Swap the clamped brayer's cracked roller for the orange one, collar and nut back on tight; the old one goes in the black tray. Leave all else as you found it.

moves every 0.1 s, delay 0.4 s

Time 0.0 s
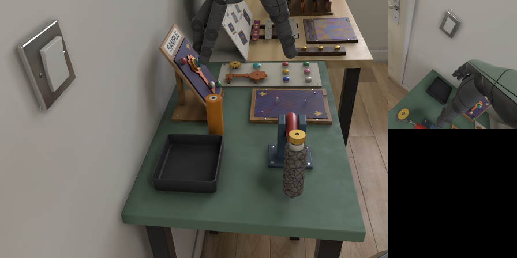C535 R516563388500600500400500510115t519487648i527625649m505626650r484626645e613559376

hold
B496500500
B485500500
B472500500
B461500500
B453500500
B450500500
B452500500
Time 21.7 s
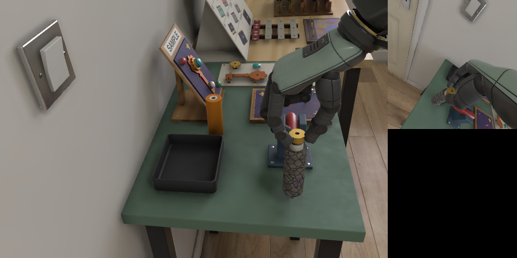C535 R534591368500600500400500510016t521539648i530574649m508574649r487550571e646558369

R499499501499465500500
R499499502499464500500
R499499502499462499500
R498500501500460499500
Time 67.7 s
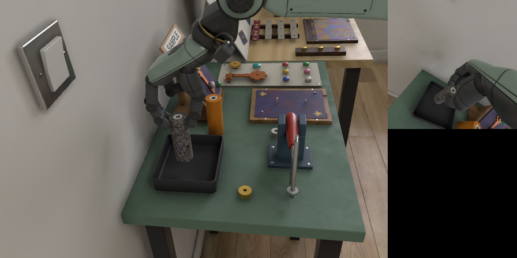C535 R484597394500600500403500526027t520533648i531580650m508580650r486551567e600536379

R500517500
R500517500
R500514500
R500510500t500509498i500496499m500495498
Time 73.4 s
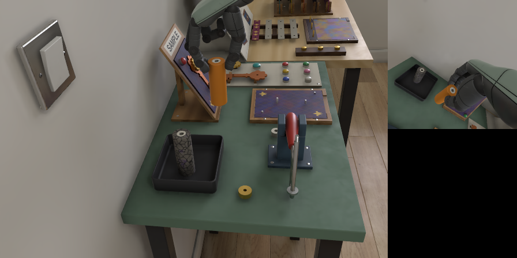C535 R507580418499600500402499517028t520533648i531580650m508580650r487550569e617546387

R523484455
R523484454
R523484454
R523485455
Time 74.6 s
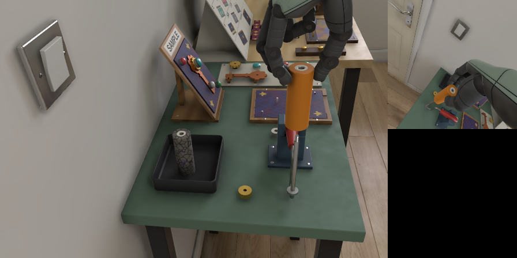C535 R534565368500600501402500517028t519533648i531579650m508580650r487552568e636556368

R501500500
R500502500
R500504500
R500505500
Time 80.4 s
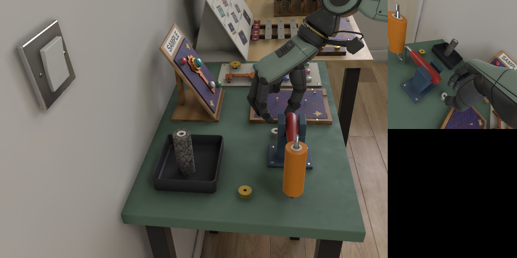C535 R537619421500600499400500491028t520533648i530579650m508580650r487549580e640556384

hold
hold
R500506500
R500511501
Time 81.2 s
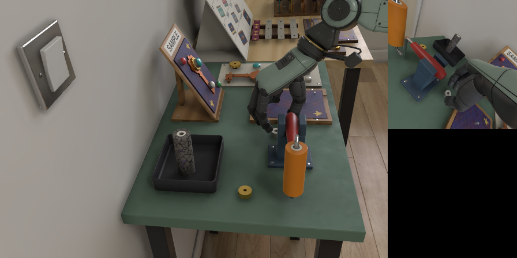C535 R537623421500600500400500492028t520533648i530579650m508580650r487549580e640556384

Rt500504500i500496500m500495500
Rt500503500i500496500m500495500
Rt499500500i501500500m500499500
Rt500504499i500498500m500498499r500500498
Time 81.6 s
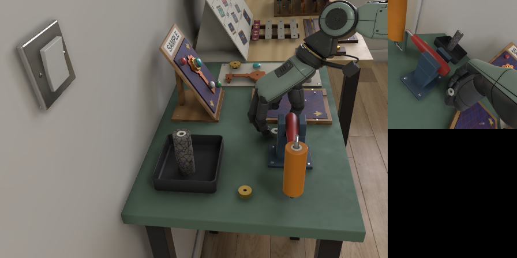C535 R537628421500600500400500492020t520537648i531576650m508576650r487549580e639555385

Rt501508498i499497499m500497498r500500496
hold
R500499500t500508498i499496499m500495498r500500496
R500494500t500506499i500498500m500496499r500500497
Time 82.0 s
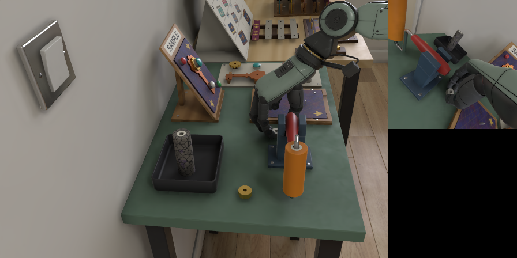C535 R537628421500600500400500492016t520538649i531573650m508573650r487549580e639556385

R500487500r500500497
R500479500i500498499r500501497
R500472500r500501497
R500463498
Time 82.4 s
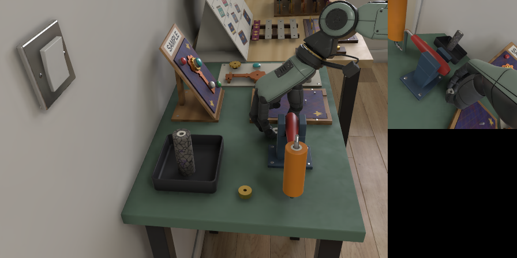C535 R537626421500600500400500492014t520540648i530572650m508573650r487549575e639556384

R500456494t500508497i500497499m499495498r500501497
R499454488r500501497
R498456481t501509497i499497499
R498461473i499496499m500494498r500501498
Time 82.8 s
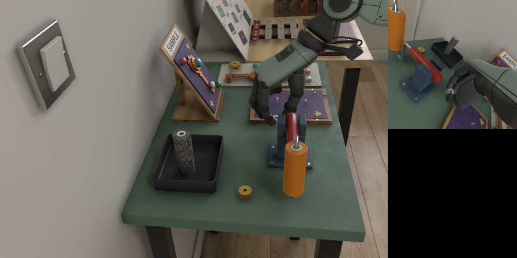C535 R537616421500600500400500492014t520540649i531571649m509573650r487550571e640556384

R498467466
R497473460
R497479456
R497485454
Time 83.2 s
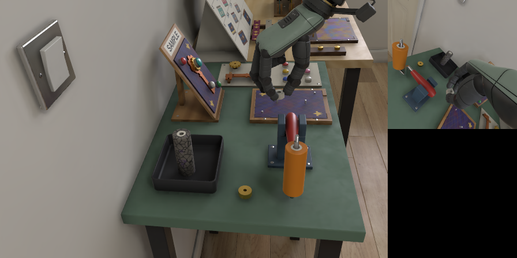C535 R536595412499600500400499492012t519541648i531572649m508572650r487551568e641556381

R497488453
R496489453
R496491454
R497498458
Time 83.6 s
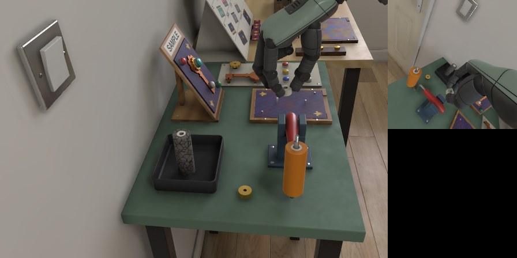C535 R535585394500600500400500492012t519541648i531572650m508572650r487551567e642557376

R498505465
R499511479
R500513493
R500508500
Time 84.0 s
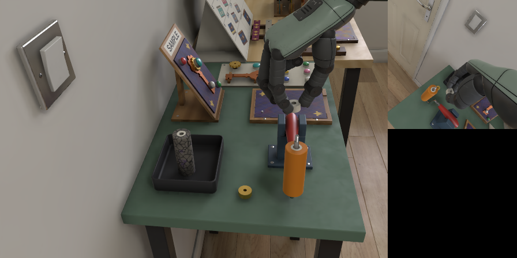C535 R534582373500600500400500493012t519541648i531572650m508572650r487551567e643558371

hold
hold
hold
R500500500
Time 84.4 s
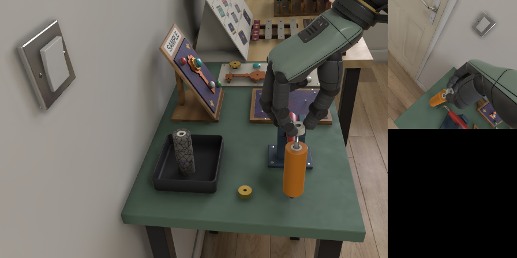C535 R534586368500600500400500492012t519541648i531572650m508572650r487551567e644558370

R500502500
R500503500
R499504500
R499505500
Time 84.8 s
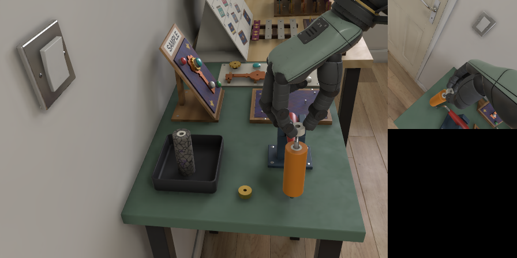C535 R534586368500600500400500492012t519541648i531572650m508572650r487551567e645558370

R500506500
R501506500
R501505500
R500505500
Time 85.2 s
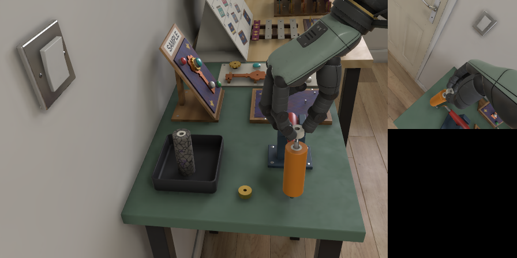C535 R534588368500600500400500492012t519541648i531572650m508572650r487551567e645558370

R500505500
R500503500
R500503500
hold
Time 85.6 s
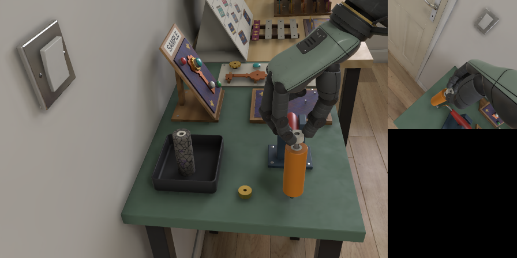C535 R534590368500600500400500492012t519541648i531572650m508572650r487551567e646558370

R500502500
hold
R500500500
hold
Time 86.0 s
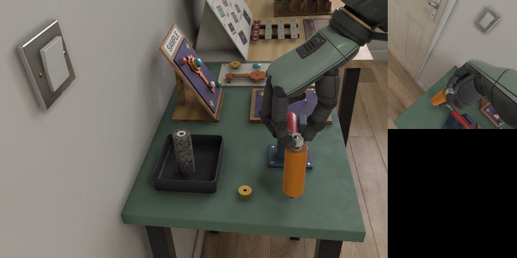C535 R534592368500600500400500492012t519541648i531572650m508572650r487551567e646558370

R500500500
R500503500t502507499
R500505500t502506499i499496499m500496498
R500505500t500502500i500499500m500499500
Rt500500499i500501500m500501500
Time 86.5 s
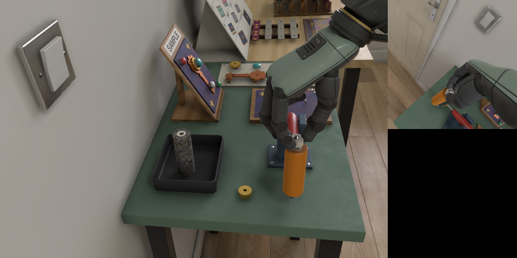C535 R534592368500600500400500492012t519541648i531572650m508572650r487551567e646558370

hold
Rt500500499i500501500m500501500
Rt500499500i500501500m500502500
Rt500497500i500503500m500504500
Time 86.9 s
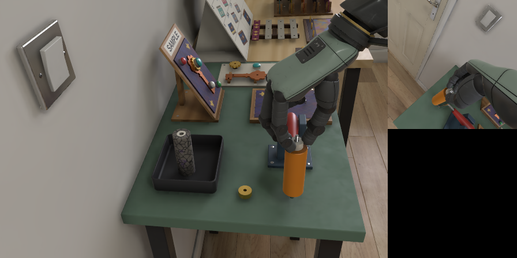C535 R534594368500600500400500492013t520540649i531572650m508572650r487551567e647558370

Rt500493500i500507500m500508500r500499504
Rm500506500r500499506
R500500500t500497501r500499506
R500499500500499500500t500499501r500499507
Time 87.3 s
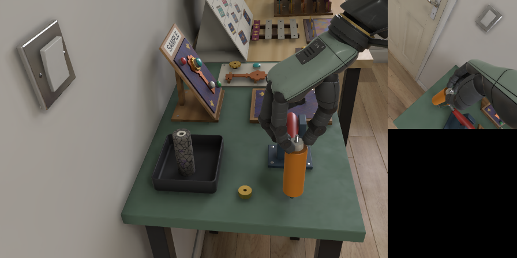C535 R534594368500600500400500492016t520538648i531574650m508574650r487551567e647558370

R500493500500496500500r500499506
R499486500500493500500t500499500i499501500m500501500r500499505
R495480502500488500500t500499500
R490478504500484500500m500501500r500499501
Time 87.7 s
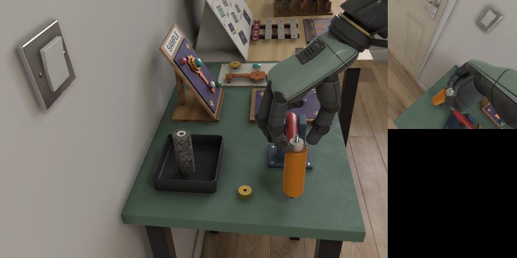C535 R534594368500600500400500492029t519532648i531580650m508580650r487550573e647558370

R481488508500483500500t500499500i500501500
R474504510500483499500
R472512511500483500500
R473515511500483500500
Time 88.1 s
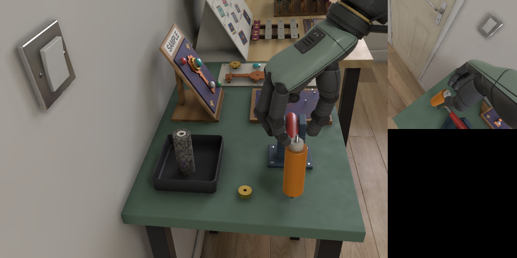C535 R533588368500600500402500481030t519531649i531581650m508581650r487549579e643558371

R477520509500483500500
R481524508499483501500
R487528505499483501500
R493531503500483501500
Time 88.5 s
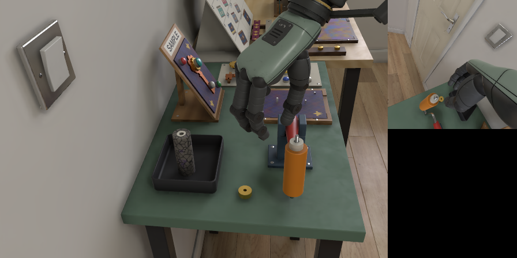C535 R521589372500600500412500453032t519531649i530582650m508582650r487548579e626552377

R497533501500483501500
R499532501500483500500
R500530501501485500500
R500528501500486501500
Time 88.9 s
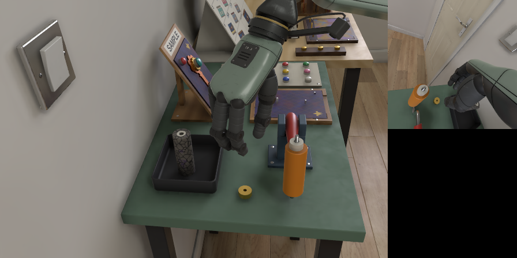C535 R514600375500600500428500431032t519531649i530582650m508582650r487548579e615546381

R501524500500488501500
R500518500500492500500
R501511499500496500500
hold
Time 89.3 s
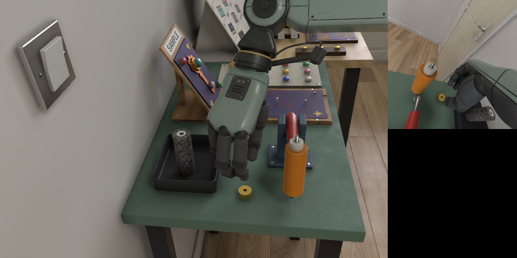C535 R513614375501600500447500415032t519531649i530582650m508582650r487548579e605539384

hold
hold
hold
R499504500
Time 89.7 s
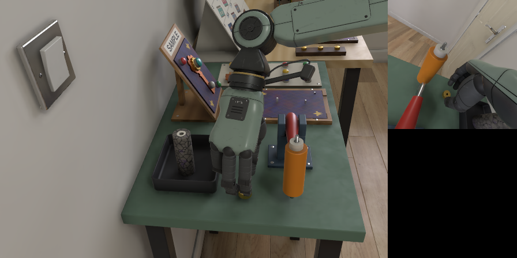C535 R514621375500600500457500410032t519531649i530582650m508582650r487548579e601536385

R499509500
R499510501
R499510501
R499509500
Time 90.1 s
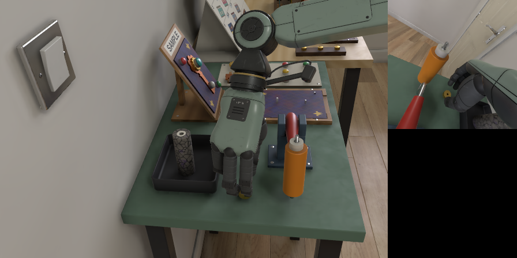C535 R514621375500600500457500410032t519531649i530582650m508582650r487548579e600535385

R500506500t500502500i500498500m500498500
R500504500t500505500i500495500m500495500
R500502500t500505500
Rt500505500i500495500m500495500
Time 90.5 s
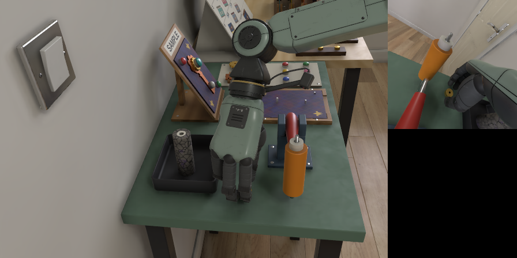C535 R513626376500600500457500410032t519531649i530582650m508582650r487548579e597532386

Rt500504500i500495500m500495500
Rt500504500i500495500
Rt500503499i500499499m500499499
Rt501508497i500498498m500498498r500501497
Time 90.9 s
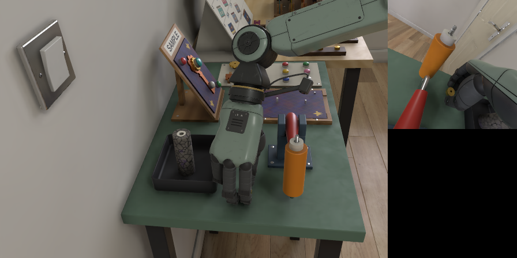C535 R513627375500600500457500410023t519535649i530577650m508577650r487548579e596531387

Rt501511496i499497498m500496497r500500496
R500499500500499500500t501510497i499496499
R500493500500498500500i499495499m500495498r500500497
R499485500500497500500r500500497
